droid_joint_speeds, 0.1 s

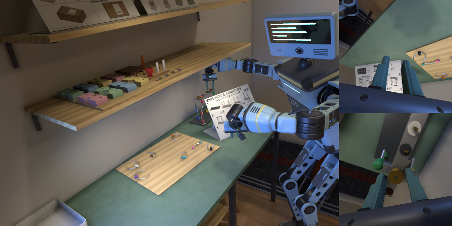R joints 110 71 -79 52 -96 96 -101, 469 -685 219, 0 1 -100, 99 -14 0, 35. L joints 120 43 -99 95 122 -67 125, 504 126 229, -12 -52 -84, 98 -18 -3, 22. Torso joints 442. Base. Camera 839 1295 916, -1 -92 -40, -99 6 -12

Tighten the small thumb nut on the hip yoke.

[-0.03, 0.00, 0.06, -0.06, 0.05, 0.01, -2.07, 0.68, 0.00, 0.00, 0.00, 0.00, 0.00, 0.00, 0.00, 0.80, 0.000, 0.000, 0.000, 0.00]
